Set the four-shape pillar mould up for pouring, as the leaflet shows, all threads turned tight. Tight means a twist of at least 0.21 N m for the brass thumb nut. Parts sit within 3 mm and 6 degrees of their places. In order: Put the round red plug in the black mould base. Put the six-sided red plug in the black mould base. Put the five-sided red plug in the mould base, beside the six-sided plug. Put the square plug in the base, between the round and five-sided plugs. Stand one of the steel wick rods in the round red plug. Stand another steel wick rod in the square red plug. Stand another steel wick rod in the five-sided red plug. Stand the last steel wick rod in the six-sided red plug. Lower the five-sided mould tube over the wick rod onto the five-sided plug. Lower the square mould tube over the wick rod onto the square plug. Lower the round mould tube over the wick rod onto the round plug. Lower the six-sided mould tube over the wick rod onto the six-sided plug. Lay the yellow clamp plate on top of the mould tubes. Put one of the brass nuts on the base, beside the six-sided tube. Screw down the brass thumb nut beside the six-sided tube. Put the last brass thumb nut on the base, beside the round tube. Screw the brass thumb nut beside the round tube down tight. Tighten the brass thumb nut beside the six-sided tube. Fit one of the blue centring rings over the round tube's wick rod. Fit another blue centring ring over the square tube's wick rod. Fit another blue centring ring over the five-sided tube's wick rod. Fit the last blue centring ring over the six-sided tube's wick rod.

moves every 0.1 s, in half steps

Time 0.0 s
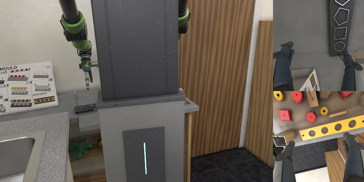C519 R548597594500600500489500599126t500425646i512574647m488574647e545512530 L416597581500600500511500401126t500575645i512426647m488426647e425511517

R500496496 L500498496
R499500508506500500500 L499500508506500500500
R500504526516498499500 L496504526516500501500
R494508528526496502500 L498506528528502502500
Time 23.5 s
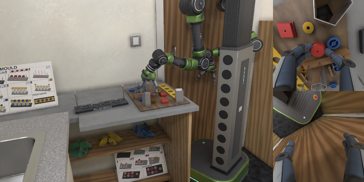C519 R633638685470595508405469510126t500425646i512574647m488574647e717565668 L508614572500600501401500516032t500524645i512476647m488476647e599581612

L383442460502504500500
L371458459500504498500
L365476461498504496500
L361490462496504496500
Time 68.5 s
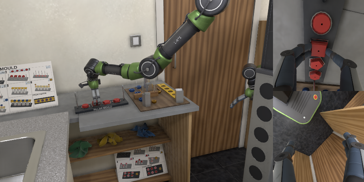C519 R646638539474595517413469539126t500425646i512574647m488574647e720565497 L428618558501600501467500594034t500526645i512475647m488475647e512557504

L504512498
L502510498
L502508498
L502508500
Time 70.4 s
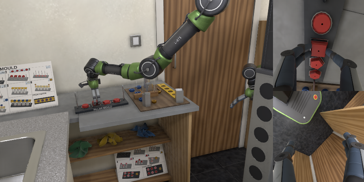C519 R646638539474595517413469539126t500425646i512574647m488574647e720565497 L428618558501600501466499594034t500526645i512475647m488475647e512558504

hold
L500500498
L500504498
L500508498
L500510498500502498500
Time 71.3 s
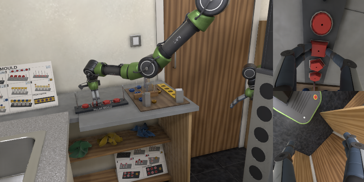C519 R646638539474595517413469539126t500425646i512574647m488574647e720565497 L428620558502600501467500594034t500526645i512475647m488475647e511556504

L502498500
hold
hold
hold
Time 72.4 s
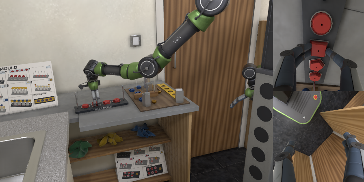C519 R646638539474595517413469539126t500425646i512574647m488574647e720565497 L428620558502600501467500594038t500528646i512474647m488473647e511556504

Lt500507500i500492500m500493500
Lt500510500i500490500m500490500
L502496498
Li500495500
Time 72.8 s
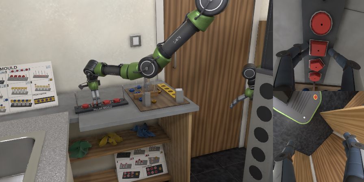C519 R646638539474595517413469539126t500425646i512574647m488574647e720565497 L428620558502600501467500594056t500537646i512464647m488464647e511557504

hold
L502488498
L502468498
L510450499502502504500
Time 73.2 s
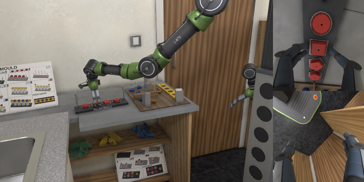C519 R646638539474595517413469539126t500425646i512574647m488574647e720565497 L428619558502600501467499594060t500539646i512463647m488462647e511557504

L526438500505510512500
L544434500508520519500
L558428501510528527500
L566426501512532529500
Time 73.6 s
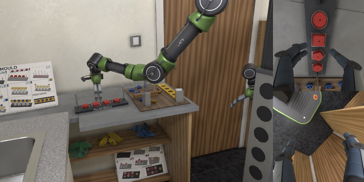C519 R646638539474595517413469539126t500425646i512574647m488574647e720565497 L433608558493600505475493597060t500539646i512463647m488462647e518564501

L572428502511534531500
L578434506511534533500
L582444509511534533500
L587454513511532535500
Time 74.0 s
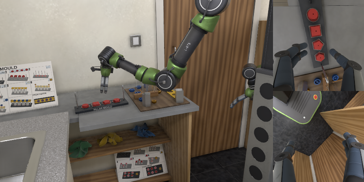C519 R646638539474595517413469539126t500425646i512574647m488574647e720565497 L444597560477596514496484599060t500539646i512463647m488462647e531572496

L591464516511530535500
L597472520511530537500
L602478523511530537500
L606484523513530537500
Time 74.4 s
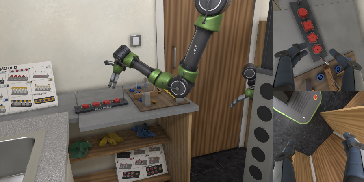C519 R646638539474595517413469539126t500425646i512574647m488574647e720565497 L459592563461588525517480597060t500539646i512462647m488462647e546579491

L612488523513528537500
L617492522513530537500
L621494520513530535500
L627496519513532535500
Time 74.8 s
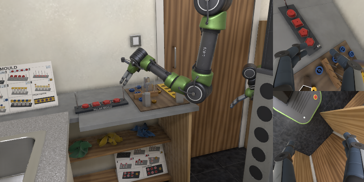C519 R646638539474595517413469539126t500425646i512574647m488574647e720565497 L477590567448577539537479591060t500539646i512462647m488462647e563583481

L633500517513534533500
L635504517513534533500
L629508517513534533500
L619514520513534533500
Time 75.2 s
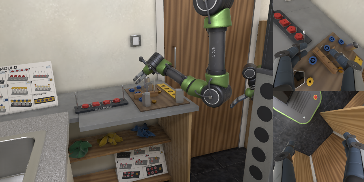C519 R646638539474595517413469539126t500425646i512574647m488574647e720565497 L496590570444565552554482582060t500539646i512462647m488462647e578583468

L604522523513534533500
L590530528513534533500
L576538532513532533500
L565544535513532535500
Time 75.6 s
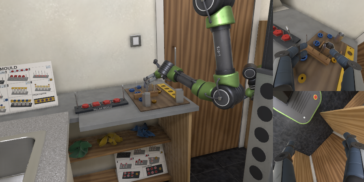C519 R646638539474595517413469539126t500425646i512574647m488574647e720565497 L515594576444548568573490567060t500539646i512462647m488462647e584581458

L555548539511532537500
L547552542511532537500
L539554543511530535500
L529550541509528533500
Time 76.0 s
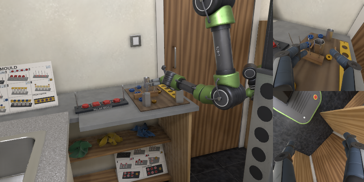C519 R646638539474595517413469539126t500425646i512574647m488574647e720565497 L523602583449532580585503553060t500539646i512462647m488462647e583581456

L521544534508524529500
L514532525506518521500
hold
L503506506502504504500
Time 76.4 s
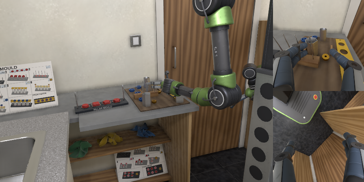C519 R646638539474595517413469539126t500425646i512574647m488574647e720565497 L526608588455522586589512544060t500539646i512462647m488462647e581581459

hold
hold
hold
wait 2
L496502498
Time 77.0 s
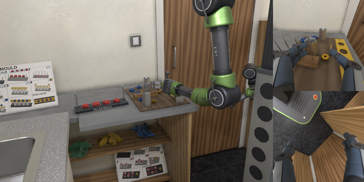C519 R646638539474595517413469539126t500425646i512574647m488574647e720565497 L526608588455522586589513543060t500539646i512462647m488462647e580581459

hold
hold
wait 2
Lt500492500
Lt500494501
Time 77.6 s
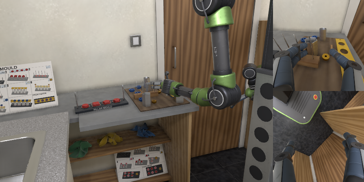C519 R646638539474595517413469539126t500425646i512574647m488574647e720565497 L526608588455522586589513543059t500538646i512462647m488462647e581582460

Lt500488498
Lt500489498
Lt500489498
Lt500489497
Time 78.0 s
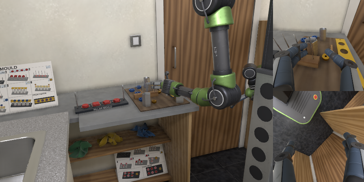C519 R646638539474595517413469539126t500425646i512574647m488574647e720565497 L526608588455522586589513543047t500526644i512462647m488462647e581582460

Lt500489497
Lt500489496
Lt500489496
Lt500490495
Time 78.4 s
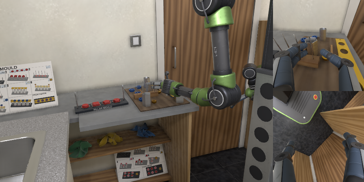C519 R646638539474595517413469539126t500425646i512574647m488574647e720565497 L526608588455522586589513543032t500511640i512462647m488462647e581582460

Lt500490495
Lt500491496
Lt500492497
Lt500493497
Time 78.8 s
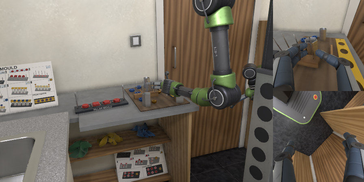C519 R646638539474595517413469539126t500425646i512574647m488574647e720565497 L526608588455522586589513543022t500501635i512462647m488462647e581582460

L501498508t500494497
L502498522t500494497
L501498532t500494497
L495498534t500494497
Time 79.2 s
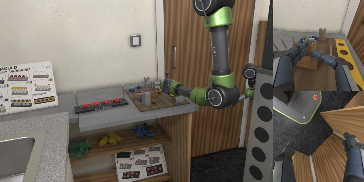C519 R646638539474595517413469539126t500425646i512574647m488574647e720565497 L526608590455522586589513544013t500493631i512462647m488462647e579582461

L494498528498502500500t500494497
Lt500494497
Lt500494497
L500500500500500500500t500494497
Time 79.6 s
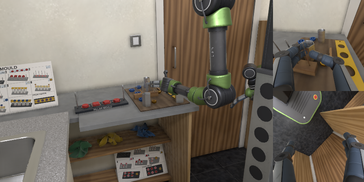C519 R646638539474595517413469539126t500425646i512574647m488574647e720565497 L525608594455523587589513543006t500485628i512462647m488462647e577582464

Lt500494496
Lt500495496
Li500506500m500506500
Li500503501m500503501
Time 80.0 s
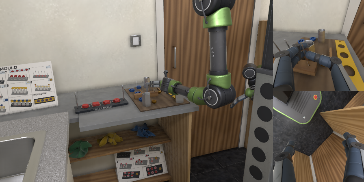C519 R646638539474595517413469539126t500425646i512574647m488574647e720565497 L525608594455523587589513543000t500479624i512463647m488463647e577582464

Li500503501m500503501
Li500503501m500503501
Li500503501m500504501
Li500504501m500504501
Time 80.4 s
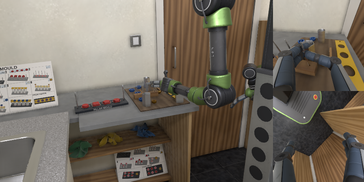C519 R646638539474595517413469539126t500425646i512574647m488574647e720565497 L525608594455523587589513543000t500479623i512468648m488468648e577582464

Li500504501m500505501
Li500505500m500505500
Li500506500m500506500
Li500506500m500506500
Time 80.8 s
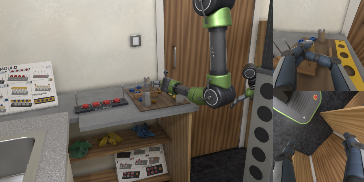C519 R646638539474595517413469539126t500425646i512574647m488574647e720565497 L525608594455523587589513543000t500479623i512473649m488474649e577582464

Li500506500m500506500
Lt500499500i500506499m500506499
Li500506499m500507499
Lt500498499m500507498
Lt500497498
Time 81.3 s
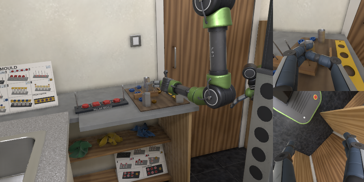C519 R646638539474595517413469539126t500425646i512574647m488574647e720565497 L525608594455523587589513543000t500479624i512478648m488478648e577582464

L500498500t500497497
L500496500t500497497
L500490498
L500486498
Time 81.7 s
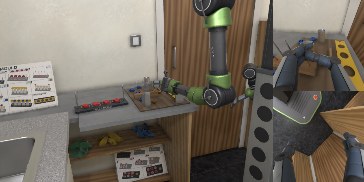C519 R646638539474595517413469539126t500425646i512574647m488574647e720565497 L525607594455523587589513543000t500478623i512477648m488479648e577583464

L500482498
L500480498
L500478498
L500478498
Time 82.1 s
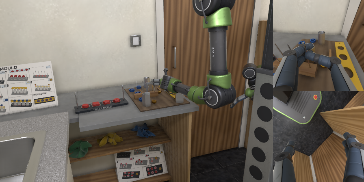C519 R646638539474595517413469539126t500425646i512574647m488574647e720565497 L525604594455523587589513543000t500478623i512477648m488479648e577582464

L500482500
hold
L500494500
hold
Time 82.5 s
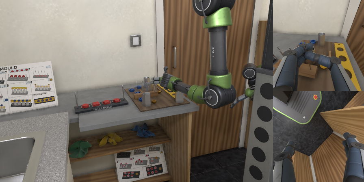C519 R646638539474595517413469539126t500425646i512574647m488574647e720565497 L525602594455523587589513543000t500478623i512477648m488479648e577582464

hold
L500482498
L494462498
L472444500502500502500
L442436501504502502500
